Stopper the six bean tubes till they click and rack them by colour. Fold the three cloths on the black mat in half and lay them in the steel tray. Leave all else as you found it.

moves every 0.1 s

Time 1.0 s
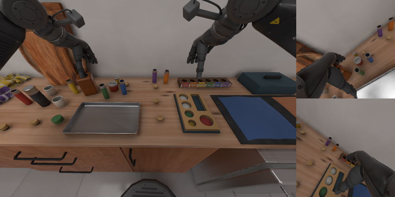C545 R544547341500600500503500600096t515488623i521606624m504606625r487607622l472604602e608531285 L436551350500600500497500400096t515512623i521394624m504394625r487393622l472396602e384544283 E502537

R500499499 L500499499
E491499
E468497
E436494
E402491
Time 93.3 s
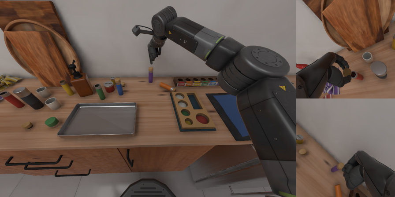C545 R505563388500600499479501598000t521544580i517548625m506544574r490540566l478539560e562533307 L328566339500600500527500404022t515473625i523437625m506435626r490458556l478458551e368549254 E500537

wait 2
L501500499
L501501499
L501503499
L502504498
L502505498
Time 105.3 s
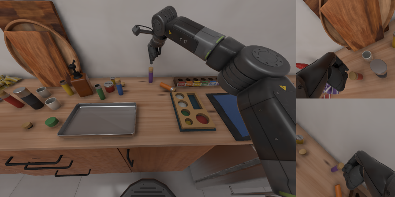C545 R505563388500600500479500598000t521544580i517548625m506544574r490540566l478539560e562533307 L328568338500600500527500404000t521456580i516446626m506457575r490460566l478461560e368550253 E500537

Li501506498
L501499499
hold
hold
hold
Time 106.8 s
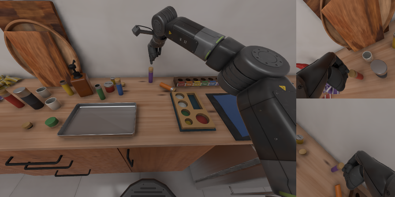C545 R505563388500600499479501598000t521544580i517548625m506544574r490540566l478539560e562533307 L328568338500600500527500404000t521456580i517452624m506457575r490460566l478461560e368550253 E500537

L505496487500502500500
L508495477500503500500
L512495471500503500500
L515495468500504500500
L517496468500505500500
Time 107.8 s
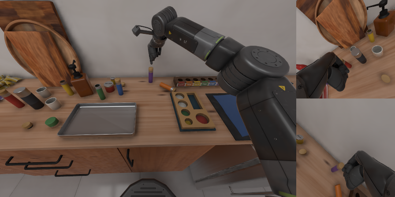C545 R505564388500600499479501598000t521544580i517548625m506544574r490540566l478539560e562533307 L341567317500600500514500401000t521456580i517452624m506457575r490460566l478461560e364552226 E500537

L526507483500505500500e500503476
L528511484500505500500
L529513486500504499500
L531516487500504499500
L531517490500505500500
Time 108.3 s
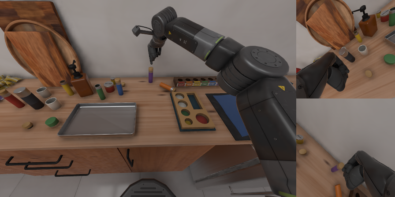C545 R505564388500600499479501598000t521544580i517548625m506544574r490540566l478539560e562533307 L355573310500600500507500400000t521456580i517452624m506457575r490460566l478461560e365553214 E500537

L529516492500504500500
L525515495500503500500
L519511497500503499500
L513507498
L507503498
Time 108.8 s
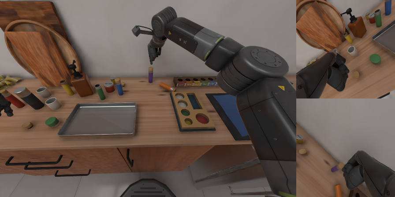C545 R505564388500600499479501598000t521544580i517548625m506544574r490540566l478539560e562533307 L365580308500600500501500400000t521456580i517452624m506457575r490460566l478461560e366553209 E500537

hold
hold
hold
Lt500500502i500497501
Lt499502517i499483504m500499511
Lt497519538i500463504m499489532
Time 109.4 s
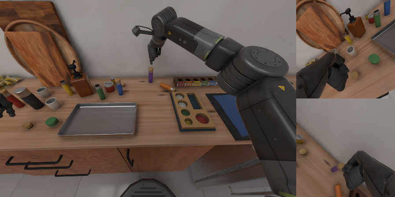C545 R505564388500600499479501598000t521544580i517548625m506544574r490540566l478539560e562533307 L366580308501600500501500400000t521456586i517446626m506457578r490460566l478461560e366552209 E500537

Lt495542540i505453500m499461546
Lt496551523i506461496m501441536l501500500
Li506479496m502452516
Lt499518497m501474501
hold
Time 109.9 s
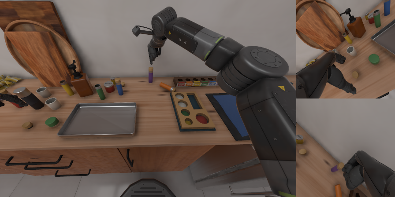C545 R505564388500600499479501598000t521544580i517548625m506544574r490540566l478539560e562533307 L366580308501600500501500400096t515510624i523395625m506396626r490460566l478461560e366552209 E500537

hold
Lt500501500
hold
L501499499t500495501i500508501m500506500
L501501499t500489501i500513501m500512500
L501504499t500486501i500513500m500513500
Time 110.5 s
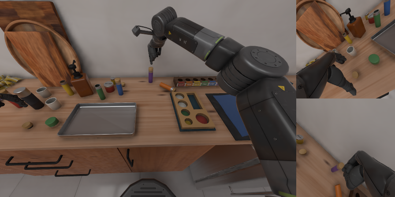C545 R505564388500600499479501598000t521544580i517548625m506544574r490540566l478539560e562533307 L366580308501600500501500400092t515508624i524403626m506400625r490460566l479461560e366552209 E500537

L501506499t500488501i500511500m500513500
L502508500i500512500m500513500
L502509499t500498498i500513500m500512500
L501509499t500498498i500505500m500511500
L501509499t500493499i500505500m500505500
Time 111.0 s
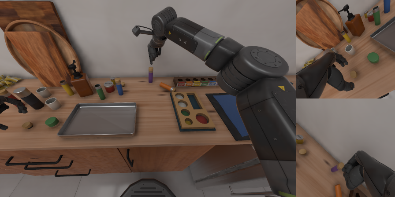C545 R505564388500600499479501598000t521544580i517548625m506544574r490540566l478539560e562533307 L366585308501600500501500400059t515495624i524421625m506420625r490460566l479461560e366552208 E500537

L501510499t500489500m500503500
L502510499t500498500i500502500
L501510499t500495500i500504500m500504500r500500498l500499498
L501510499i500501500m500501500r500501500l500500499
L501510499t500495500i500499500r500500501
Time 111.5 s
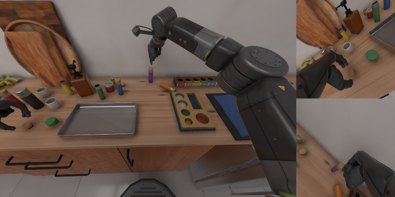C545 R505564388500600499479501598000t521544580i517548625m506544574r490540566l478539560e562533307 L366590308501600500501500400045t515486624i524426625m506425625r490460565l478461559e366552207 E500537

L502509499t500496500i500501500m500501500r500500501l501500500
L502509499t500498500i500499500m500499500l501500501
L501509500
L501509500
L501508499
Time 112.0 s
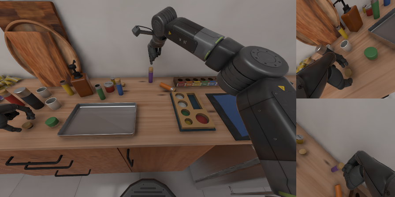C545 R505564388500600499479501598000t521544580i517548625m506544574r490540566l478539560e562533307 L366596308501600500501500400043t515482624i524424625m506424625r490460566l479461560e366552206 E500537

L501505499
L501503499
L501501499
hold
L501499499
hold
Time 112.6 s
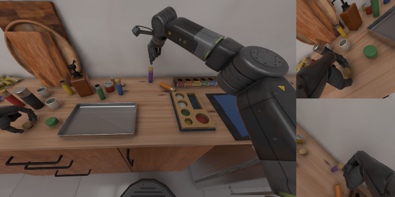C545 R505564388500600499479501598000t521544580i517548625m506544574r490540566l478539560e562533307 L366598308501600500501500400044t515482624i524424625m506424625r490460566l479461560e366551206 E500537

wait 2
Lt500495500i500505500m500505500
hold
Li500505500m500505500
Lt500496500i500505500m500505500
Lt500496500i500505500m500504500
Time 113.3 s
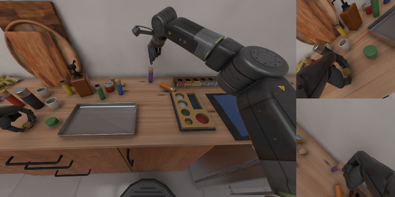C545 R505564388500600499479501598000t521544580i517548625m506544574r490540566l478539560e562533307 L366598308501600500501500400032t515477624i524430625m506430625r490460566l479461560e366551206 E500537

Lt500496500i500505500m500505500
Lt500496500i500505500m500505500
Lt500496500i500505500m500505500
Lt499500500i500506500m500499500
Lt500495499i500502499m500502499r500500499l500500499
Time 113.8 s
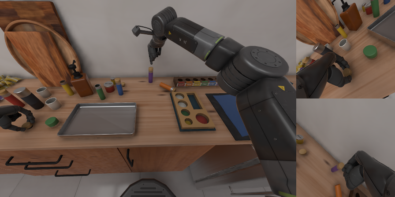C545 R505564388500600499479501598000t521544580i517548625m506544574r490540566l478539560e562533307 L366598308501600500501500400024t515475625i524437626m506435626r490460566l479461560e366551206 E500537

Lt501489497i499503498m500505498r500500497l500500498
Lt501488497i499503498l501500497
Li499504499r500500497
Li499506499r500500497l501499497
Lr500500497
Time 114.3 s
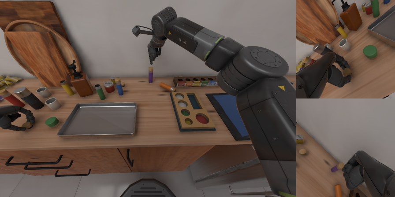C545 R505564388500600499479501598000t521544580i517548625m506544574r490540566l478539560e562533307 L366598308501600500501500400022t515473624i524437625m506435625r490460562l479461556e366551206 E500537

Lt501489497m500506498r500500497l500500498
Lr500500497l500500498
hold
L501494499r500499497l500499498
L502489499
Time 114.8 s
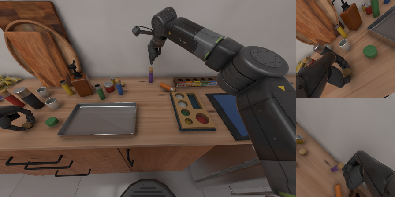C545 R505564388500600499479501598000t521544580i517548625m506544574r490540566l478539560e562533307 L366598308501600500501500400022t515473624i524437626m506435625r490460558l479460553e366551206 E500537

L503482500e499505504
L504476501r500499499l500499499
L505472502
L506469504
L509470507r499499499
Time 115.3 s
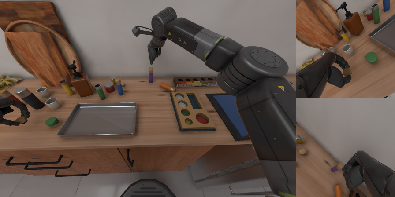C545 R505564389500600499479501598000t521544580i517548625m506544574r490540566l478539560e562533307 L368587309501600500501500400022t515473624i524437626m506435625r490459557l478459551e366553208 E500537

L513470510
L517472514
L521473518
L522476522
L522478525
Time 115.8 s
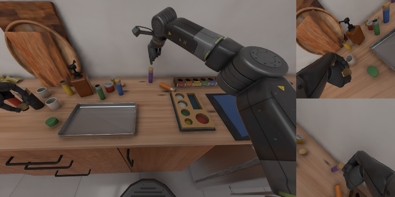C545 R505564388500600499479501598000t521544580i517548625m506544574r490540566l478539560e562533307 L376574317501600500501500400022t515473624i524437626m506435625r490458556l478459551e364553220 E500537

L519482527
L515486527
L510490527
L506492527500500501500
L505494529
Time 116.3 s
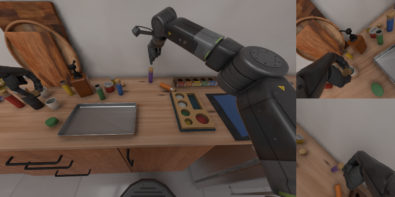C545 R505564388500600499479501598000t521544580i517548625m506544574r490540566l478539560e562533307 L382568331501600500501500400022t515473624i524437626m506435625r490458556l478459551e364552238 E500537

L504495530
L503496531
L503496533
L503496534
L503497534e511495530
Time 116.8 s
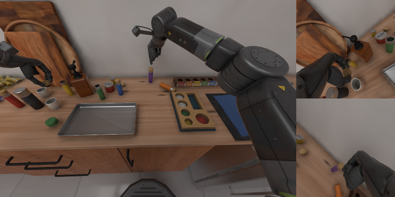C545 R505564388500600499479501598000t521544580i517548625m506544574r490540566l478539560e562533307 L383567347500600499501499400022t515473624i524437626m506435625r490458556l478459551e368552254 E500537

L502497532
L501497529t502488497i499507498r500499500
L501497525t502487497m500507498
L501498520
L502498515
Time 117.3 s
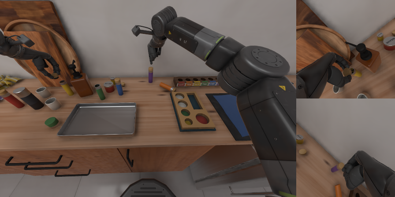C545 R505564388500600499479501598000t521544580i517548625m506544574r490540566l478539560e562533307 L383566360500600499501499400022t516473624i524437626m506435625r490457556l478459551e373550266 E500537

L502498511
L501498505
hold
hold
hold
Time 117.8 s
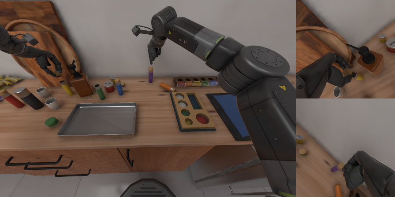C545 R505564388500600499479501598000t521544580i517548625m506544574r490540566l478539560e562533307 L383566363500600500501500400022t516473624i524437626m506435625r490457556l478459551e375549269 E500537

hold
L501500499
L501501499
L501503499
L501504499
L501505499
